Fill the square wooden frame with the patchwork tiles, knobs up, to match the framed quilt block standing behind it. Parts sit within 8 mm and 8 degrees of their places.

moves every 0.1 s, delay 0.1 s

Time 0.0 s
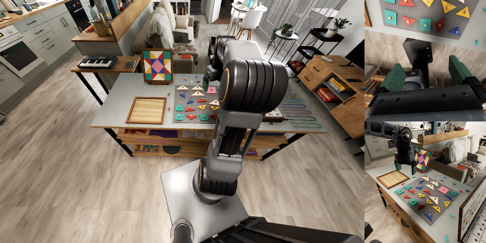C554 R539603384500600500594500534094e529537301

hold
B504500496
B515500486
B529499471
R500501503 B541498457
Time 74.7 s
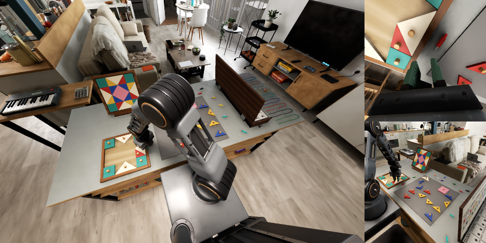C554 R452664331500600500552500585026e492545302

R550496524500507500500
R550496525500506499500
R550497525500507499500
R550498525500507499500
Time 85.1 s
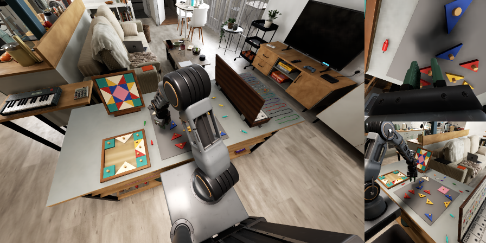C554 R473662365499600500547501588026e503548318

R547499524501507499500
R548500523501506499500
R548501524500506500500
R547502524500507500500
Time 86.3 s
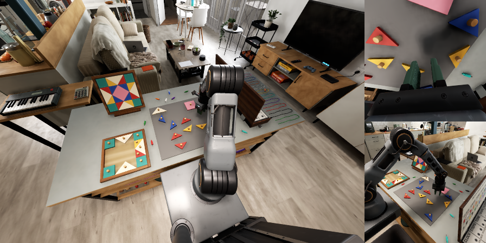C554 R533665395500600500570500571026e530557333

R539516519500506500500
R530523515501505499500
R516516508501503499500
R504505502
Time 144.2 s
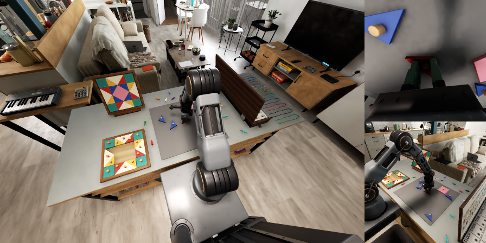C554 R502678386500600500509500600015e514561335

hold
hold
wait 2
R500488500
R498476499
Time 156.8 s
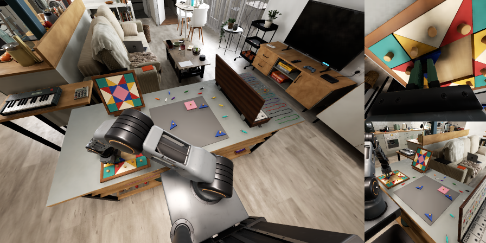C554 R402676312500600500494500600012e463569295

R500502496
R500502495
R499501496
hold
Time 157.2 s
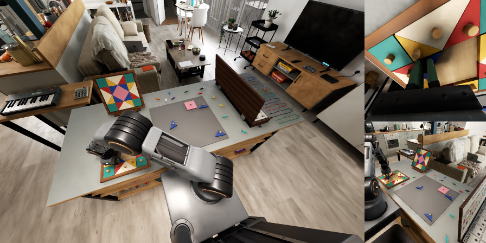C554 R402677311500600500494500600012e462569294

hold
hold
R501500500499500500510
hold
hold
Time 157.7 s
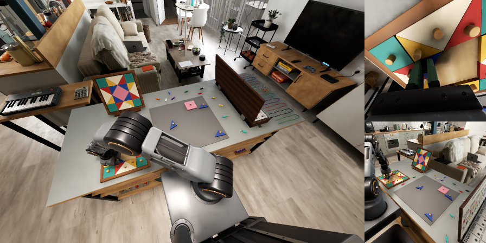C554 R402677310500600500494500600012e462570294

hold
hold
hold
R500500500
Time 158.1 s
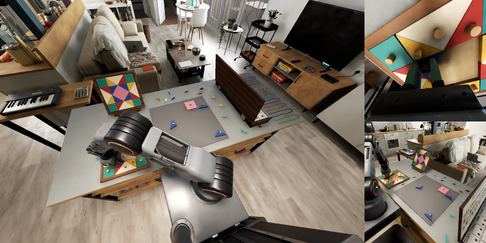C554 R402677310500600500494500600022e462570294

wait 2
R500488500
R502477501
R511474508500501500500
R521478518500502500504
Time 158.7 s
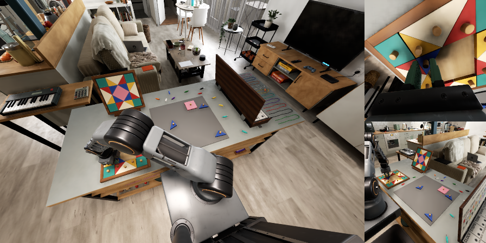C554 R402672311500600500494500600022e464566294

R531484527500502500500
R538491531500502500500
R540495533500503500500
R541496534500503499500
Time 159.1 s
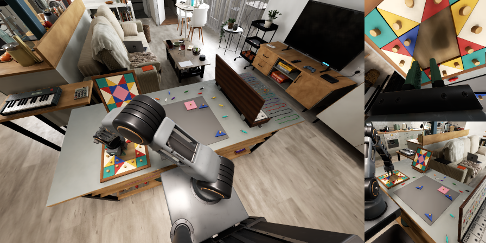C554 R417665323499600500498500600026e475556300

R541496534501502499500
R541497533501502500500
R541497533500503500500
R541497534500503499500
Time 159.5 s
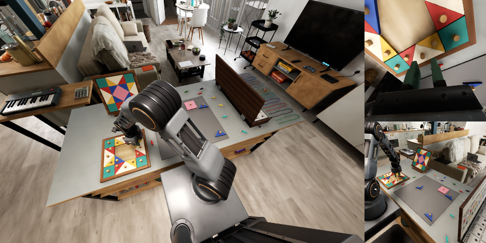C554 R433664336499600500501500600026e482552304

R540497534500503499500
R540498534500503500500
R541498534501503500500
R541498533
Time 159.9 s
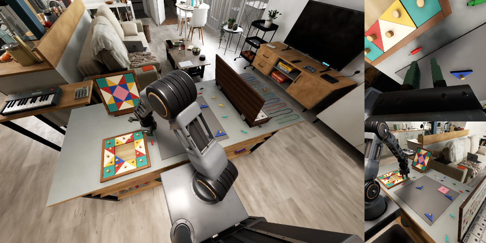C554 R451662351499600499506501600026e492550311

R541499533500502499500
R540500534500503499500
R540500534501503500500
R541500533501503500500
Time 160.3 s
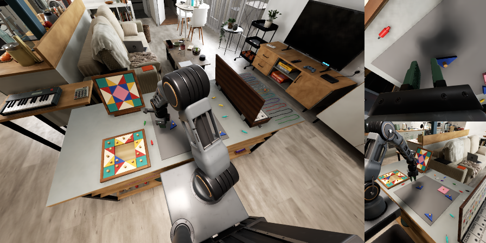C554 R471662367500600500510500599026e502550319

R541501534500503499500
R541502534500503499500
R541502534
R540502534501502500500
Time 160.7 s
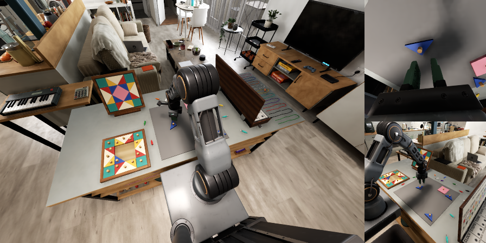C554 R487662380500600500514500599026e508552324

R540502533500503500500
R540503533500503500500
R541503533500503499500
R541504533501503499500
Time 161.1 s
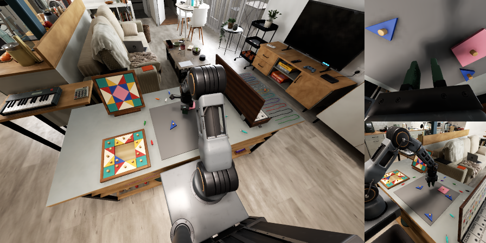C554 R505663395499600499518501598026e516557332

R540504533501503500500
R540504533
R540504533500502500500
R539506532500503499500
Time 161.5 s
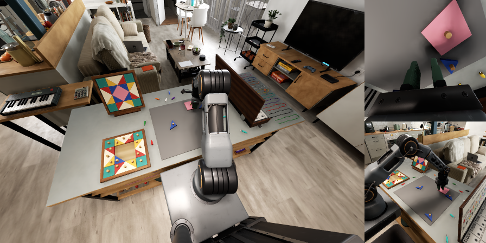C554 R523665409499600500522500598026e525566340

R533515527501503499500
R525522521501502500500
R514516511
hold
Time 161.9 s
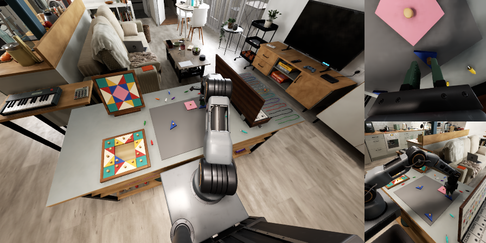C554 R538671421500600500525500597026e532579348

R500500500
hold
R499502501
R499510500
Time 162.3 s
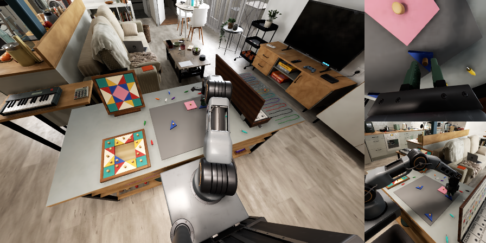C554 R539673422500600500526500597026e532581349

R499518499
R500514499
hold
hold
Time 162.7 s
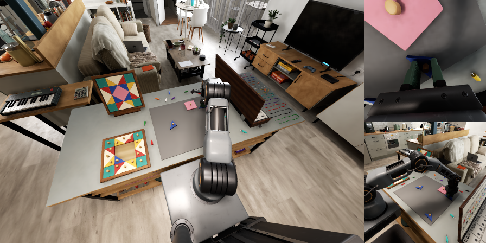C554 R539678422500600500526500597026e533584350

R500499500500500500474
R500500500
hold
hold
hold
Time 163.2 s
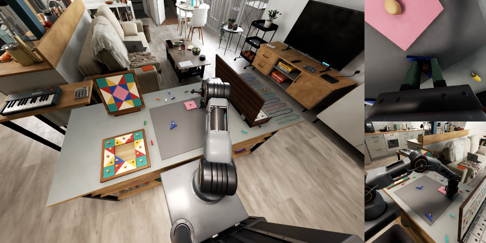C554 R539678422500600500526500597021e533584350

hold
hold
hold
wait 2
R500488500
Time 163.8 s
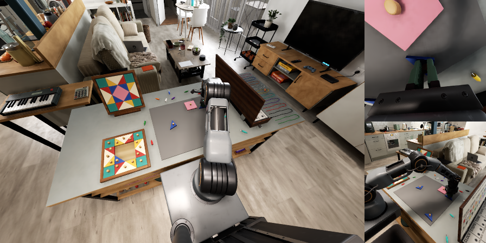C554 R539678422500600500526500597012e533584350

R498477499500501500500
R489472492500503500500
R478476484499504500500
R467483478499506500500
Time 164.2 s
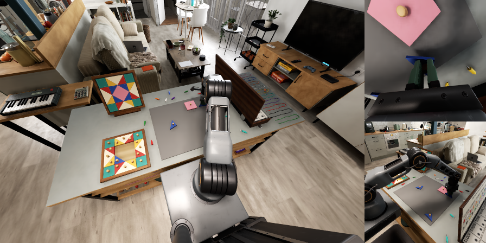C554 R535669420500600500528500596012e530574345

R460491474500507500500
R458495471500506500500
R457496470500506500500
R457496471499507500500
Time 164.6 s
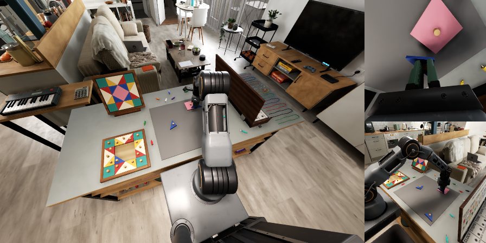C554 R521665409500600501536499593012e523566340

R457496471499507501500
R457496471500507501500
R458497471500507500500
R457497471499507500500
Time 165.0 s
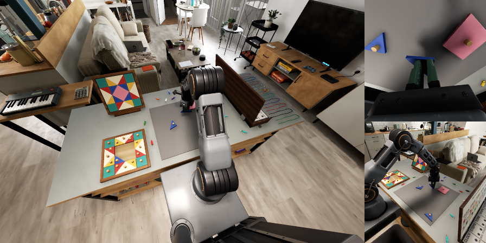C554 R502663396500600500546500589012e515558333

R457498471499506501500
R458499471500506501500
R458499472500507500500
R457500471500507500500
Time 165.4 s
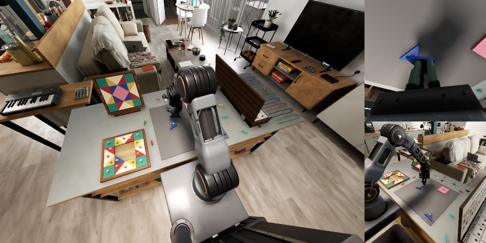C554 R483662384500600500555500584012e506554326

R457500471500507501500
R458501471499506501500
R458502471499506500500
R457503471499507500500
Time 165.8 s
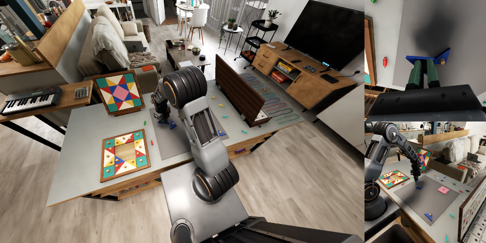C554 R464662371500600500563500577012e497553320

R457503471500507501500
R458503471500507501500
R458503471500507500500
R457504471499506500500
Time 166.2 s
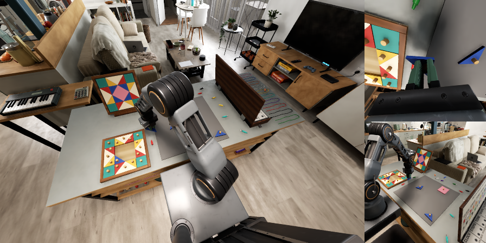C554 R443664356500600501572500569012e485555313

R457505471499506501500
R458505471500507501500
R459505472500507500500
R465508476500506500500
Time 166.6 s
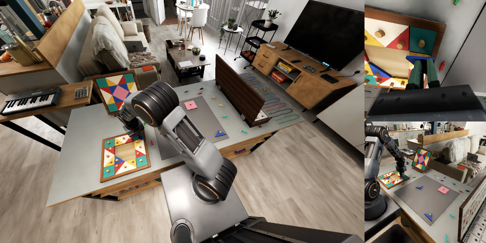C554 R426666345500600500578500562012e478559309

R474512482500505501500
R486516490
R496518497
R500512501
